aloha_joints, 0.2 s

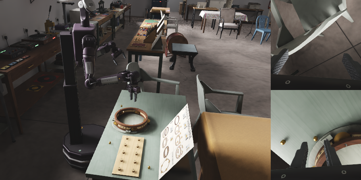R joints -4 11 12 108 36 -109 99, 396 -379 106, 0 0 -100, 58 -82 0, 32. L joints -21 -6 16 137 -2 -87 -79, 399 319 195, 46 13 -88, -78 -41 -47, 110. Torso joints 827. Base. Camera 62 -1893 973, 20 87 -45, 98 -21 3
[-0.364, -0.110, 0.272, 2.396, -0.032, -1.518, -1.376, 1.00, -0.073, 0.190, 0.202, 1.883, 0.630, -1.908, 1.735, 0.29, 0.827, 0.000, 0.000, 0.000]

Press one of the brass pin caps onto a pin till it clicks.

[-0.363, -0.110, 0.272, 2.395, -0.032, -1.518, -1.376, 1.00, -0.081, 0.134, 0.253, 1.869, 0.534, -1.860, 1.489, 0.29, 0.827, 0.000, 0.000, 0.000]
